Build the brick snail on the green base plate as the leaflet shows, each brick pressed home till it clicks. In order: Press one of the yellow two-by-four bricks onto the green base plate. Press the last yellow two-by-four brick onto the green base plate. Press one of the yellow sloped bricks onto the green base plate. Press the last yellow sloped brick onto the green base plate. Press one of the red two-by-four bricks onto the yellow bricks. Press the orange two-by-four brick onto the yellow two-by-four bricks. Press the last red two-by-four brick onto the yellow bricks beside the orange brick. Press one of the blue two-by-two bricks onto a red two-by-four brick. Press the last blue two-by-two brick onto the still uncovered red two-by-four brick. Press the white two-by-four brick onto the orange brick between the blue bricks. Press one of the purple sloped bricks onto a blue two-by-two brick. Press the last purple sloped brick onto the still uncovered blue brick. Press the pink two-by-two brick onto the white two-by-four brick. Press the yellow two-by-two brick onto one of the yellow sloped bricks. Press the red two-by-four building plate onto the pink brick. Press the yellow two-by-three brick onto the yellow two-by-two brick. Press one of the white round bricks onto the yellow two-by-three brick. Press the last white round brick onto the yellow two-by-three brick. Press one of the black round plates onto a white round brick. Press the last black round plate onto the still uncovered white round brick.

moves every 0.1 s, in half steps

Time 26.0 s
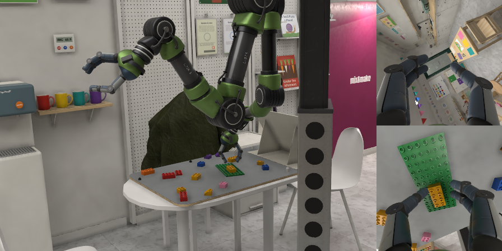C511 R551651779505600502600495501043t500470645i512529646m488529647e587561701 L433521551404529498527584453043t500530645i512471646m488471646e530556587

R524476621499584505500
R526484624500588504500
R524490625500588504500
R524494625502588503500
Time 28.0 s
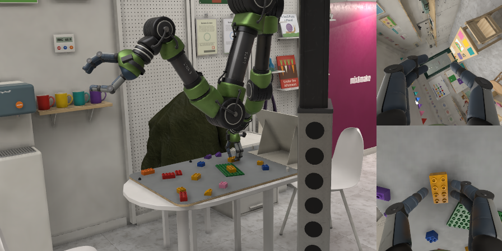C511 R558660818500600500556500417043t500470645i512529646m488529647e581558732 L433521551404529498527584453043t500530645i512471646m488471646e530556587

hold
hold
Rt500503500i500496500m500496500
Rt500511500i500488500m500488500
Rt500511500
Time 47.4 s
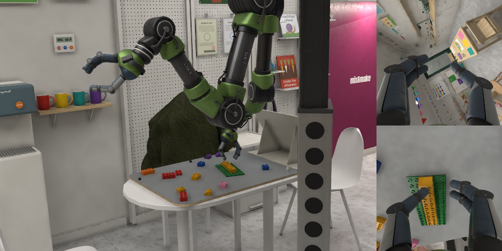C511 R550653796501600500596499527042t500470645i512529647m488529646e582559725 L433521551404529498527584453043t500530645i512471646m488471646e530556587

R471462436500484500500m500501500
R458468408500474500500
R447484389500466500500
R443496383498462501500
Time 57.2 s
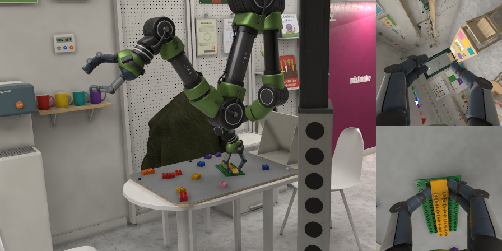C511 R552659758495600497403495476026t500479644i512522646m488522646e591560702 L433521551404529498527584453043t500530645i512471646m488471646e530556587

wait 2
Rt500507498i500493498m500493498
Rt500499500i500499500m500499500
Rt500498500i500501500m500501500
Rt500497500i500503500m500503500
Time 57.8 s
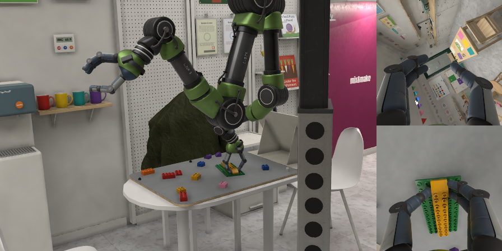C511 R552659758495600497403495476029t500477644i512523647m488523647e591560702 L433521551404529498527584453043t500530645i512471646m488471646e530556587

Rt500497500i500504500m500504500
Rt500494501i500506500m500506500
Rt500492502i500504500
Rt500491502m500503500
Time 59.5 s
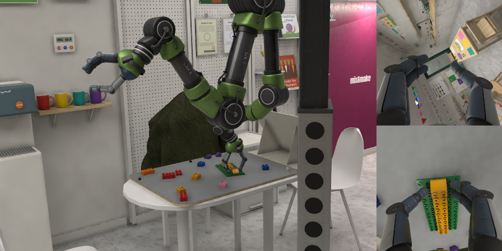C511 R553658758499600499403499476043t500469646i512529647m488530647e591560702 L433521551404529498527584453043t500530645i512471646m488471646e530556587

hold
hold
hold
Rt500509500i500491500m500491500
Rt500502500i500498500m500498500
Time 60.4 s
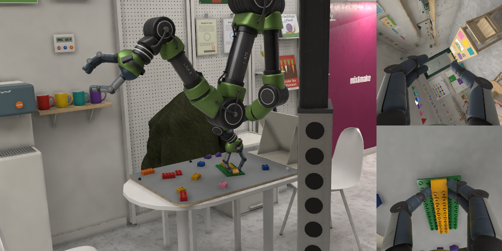C511 R553658758500600500403500476029t500477646i512522647m488523647e591560702 L433521551404529498527584453043t500530645i512471646m488471646e530556587

Rt500505498i500496498
Rt500512495i500491497m500492497
Rt500518493i500488496m500488496
Rt500516494i500488496
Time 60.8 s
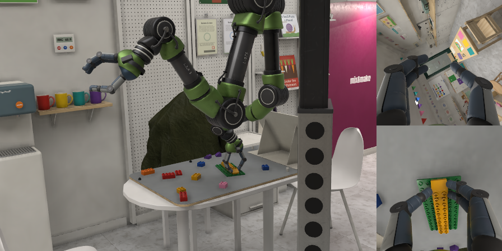C511 R553658758500600500403500476026t500479644i512521646m488522647e591560702 L433521551404529498527584453043t500530645i512471646m488471646e530556587

R501496502i500487496m500486495
R501488502
R503486501
Ri500491497m500485495
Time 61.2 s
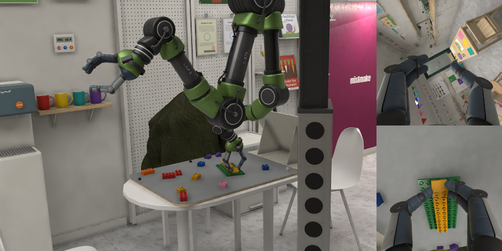C511 R553657758500600500403500476024t500480644i512518645m488522647e591560702 L433521551404529498527584453043t500530645i512471646m488471646e530556587

R502494499
hold
hold
hold
R502502503493498504500
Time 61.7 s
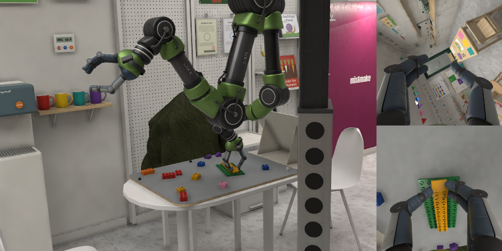C511 R553656758500600500403500476024t500480644i512519645m488522647e592560701 L433521551404529498527584453043t500530645i512471646m488471646e530556587

R504504507486498511500
R505506509481496514500
R505508509479496515500
R504508507
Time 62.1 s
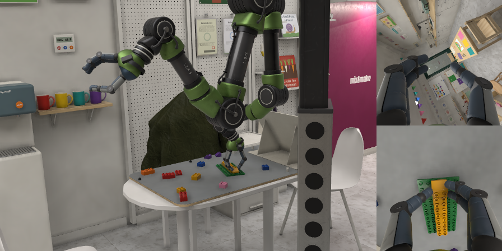C511 R553657758493599490404491474024t500480644i512519645m488522647e590560702 L433521551404529498527584453043t500530645i512471646m488471646e530556587

R504508502491500505500
R503510501
R503514501
R502516499
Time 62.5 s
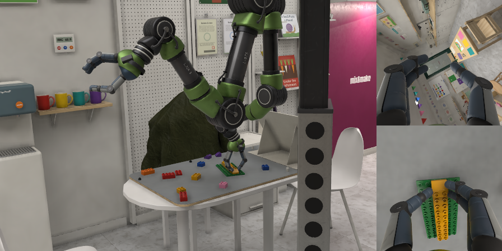C511 R553658759491599487404488475024t500480644i512519645m488523647e589561703 L433521551404529498527584453043t500530645i512471646m488471646e530556587

R502520499
R503520498
R503522498
R503524498i500490498m500486496
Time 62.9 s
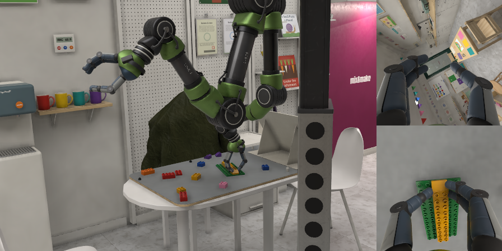C511 R553659759491599487404488475023t500480643i512519645m488523647e589561703 L433522550404529498527584453043t500530645i512471646m488471646e530556588

R502520499
R502510499
R502500499
R502498499
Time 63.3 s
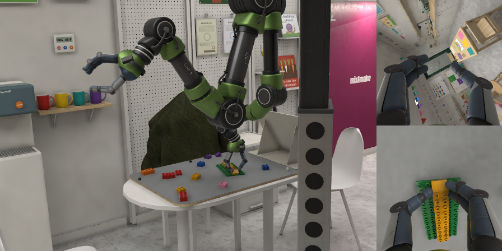C511 R553659759491599487404488475024t500480643i512519645m488523647e589561703 L433522551404529498527584453043t500530645i512471646m488471646e530556588

hold
hold
hold
hold
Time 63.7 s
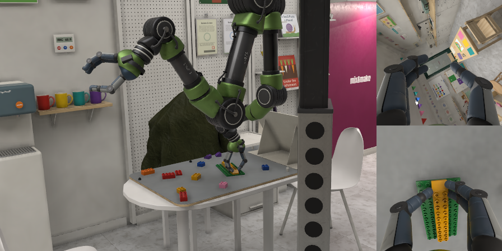C511 R553659759491599487404488475024t500480643i512519646m488523647e589561703 L433521551404529498527584453043t500530645i512471646m488471646e529556587

Rt500507498i500495498m500493498
R501500502t500499500i500499500m500499500
Rt500498500i500502500m500501500
Rt500497500i500503500m500503500
Rt500497500i500505500m500504500
Rt500495501i500508501m500505500
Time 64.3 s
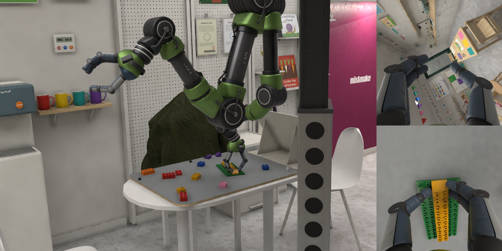C511 R553659759491599487404488475031t500476644i512522646m488526647e589561703 L433521551404529498527584453043t500530645i512471646m488471646e530556587

Ri500509501m500503500
Rt500495502i500506501
Rt500495501
R503500501t500494501
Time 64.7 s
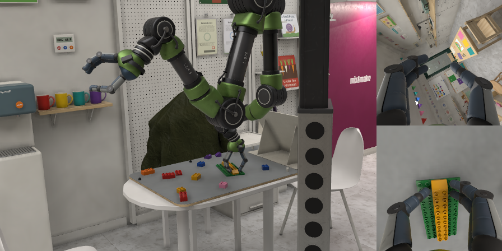C511 R553659759491599487404488475040t500472645i512528647m488529647e589561703 L433521551404529498527584453043t500530645i512471646m488471646e530556587

Rt500496501
Rt500499500
Rt500501500
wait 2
R495474491500496500500t500492500i500509500m500509499
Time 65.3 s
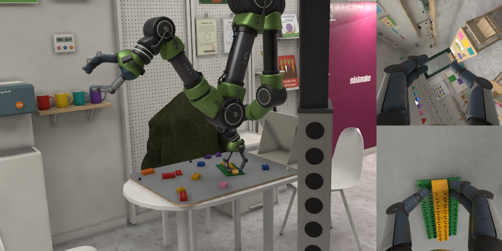C511 R553659759491599487404488475041t500470645i512529647m488529647e589561703 L433521551404529498527584453043t500530645i512471646m488471646e530556587

R486450481500492500500t500486500i500514500m500514499
R466434460502478499500
R450436437502466499500
R433446421504456500500m500503500
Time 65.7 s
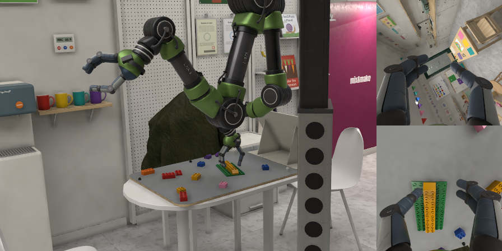C511 R547649752494599487408489462068t500457645i512542647m488542646e594560700 L433521551404529498527584453043t500530645i512471646m488471646e530556587

R427458411504452500500
R422470407504450500500
R420480403504450500500
R419486402503450501500
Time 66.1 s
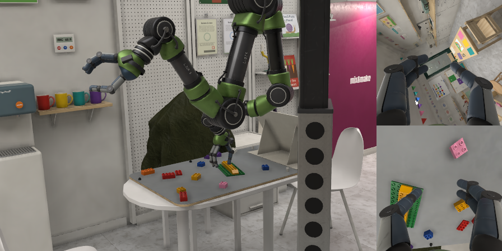C511 R534644737498599490422492438069t500456645i512542647m488542646e598560702 L433521551404529498527584453043t500530645i512471646m488471646e530556587

R419490402503450501500
R419494402503450501500
R417496401503450501500
R418500400503450501500
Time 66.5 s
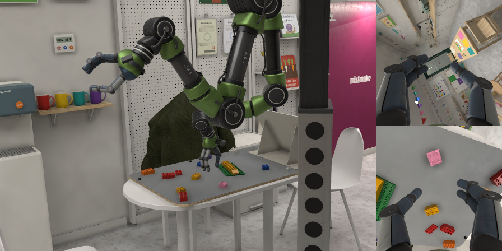C511 R521643721501600493442495419069t500456645i512542647m488542646e594560707 L433521551404529498527584453043t500530645i512471646m488471646e530556587

R417502401504450502500
R418504400504450502500
R418504400502450503500
R418506400502450503500
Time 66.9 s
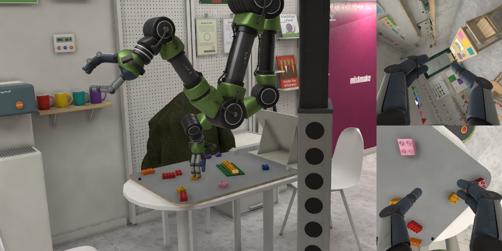C511 R507644705502600496467497405069t500456645i512542647m488542646e583561707 L433521551404529498527584453043t500530645i512471646m488471646e530556587

R420510403502450503500
R420516403502450503500
R425524407504452502500
R437534423502456503500
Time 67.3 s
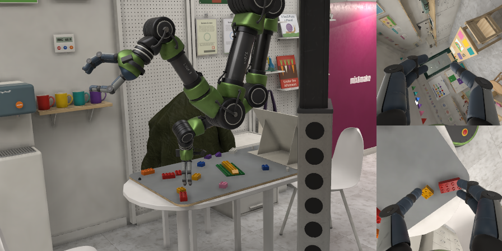C511 R494647689502600499495499400069t500456645i512542647m488542646e569559702 L433522551404529498527584453043t500530645i512471646m488471646e530556587

R453540442502464503500
R475532466500476504500
R488516484
hold
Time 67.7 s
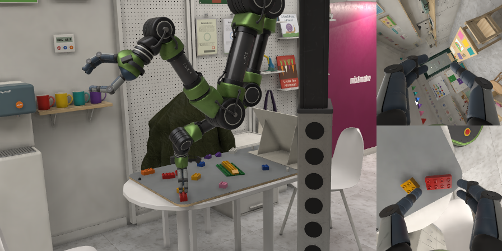C511 R489652683500600500508500400069t500456645i512542647m488542646e562557697 L433522551404529498527584453043t500530645i512471646m488471646e530556587

hold
hold
R503500501500500500500
hold
hold
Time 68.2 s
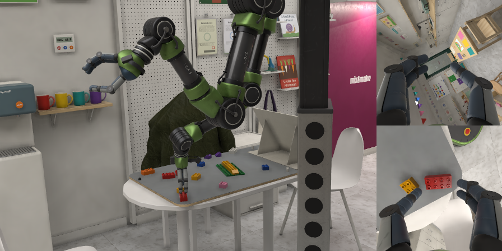C511 R489652683500600500509500400069t500456645i512542647m488542646e561557697 L433522551404529498527584453043t500530645i512471646m488471646e530556587

R504510502500502500500
R506520506
R506526506500504500500
R505526504
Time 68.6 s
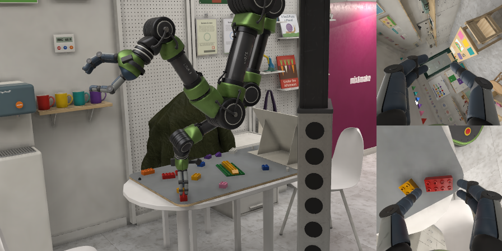C511 R490654684500600500507500400069t500456645i512542647m488542646e560557697 L433521551404529498527584453043t500530645i512471646m488471646e530556587

R504524502
R501524502
R501522502
R503522501
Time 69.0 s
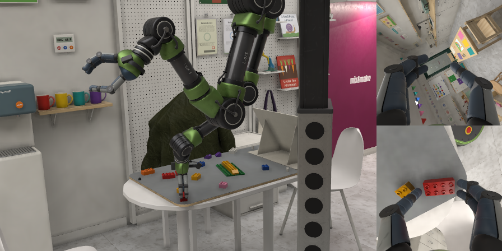C511 R490659684500600500507500400069t500456645i512542647m488542646e557556696 L433522551404529498527584453043t500530645i512471646m488471646e530556587

R503516501
hold
hold
hold
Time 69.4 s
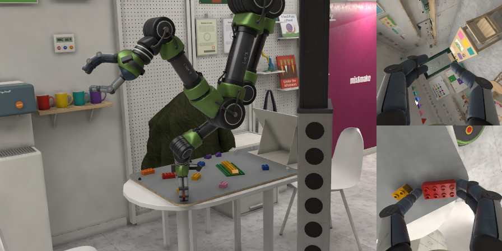C511 R490661684500600500507500400069t500456645i512542647m488542646e555555695 L433521551404529498527584453043t500530645i512471646m488471646e530556587

hold
Rt500509500i500492500m500495500
Rt500510500i500490500
Rt500505500i500495500m500495500
Rt500501500i500499500m500499500
Rt500506499i500495499m500496500
Rt500512498i500491499m500492499
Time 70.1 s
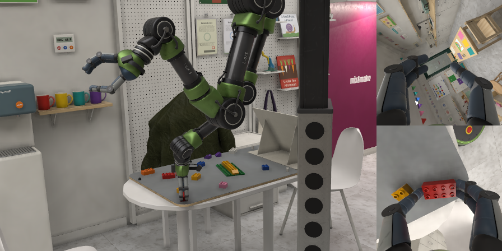C511 R490661684500600500507500400060t500461645i512538647m488539646e555555695 L433522551404529498527584453043t500530645i512471646m488471646e530556587

Rt500516497i500488498m500489499
hold
R506486506i500487498m500488498
R511464514500502500500
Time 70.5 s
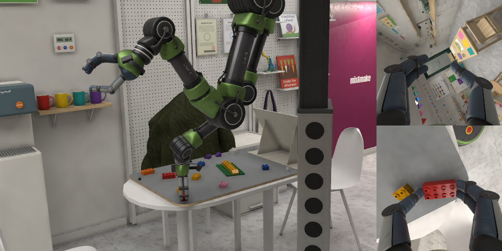C511 R490660684500600500507500400058t500463645i512538647m488538646e556555695 L433522551404529498527584453043t500530645i512471646m488471646e530556587

R526446531500512500500
R541442552500526500500
R555448572500536500500
R564458583500542500500
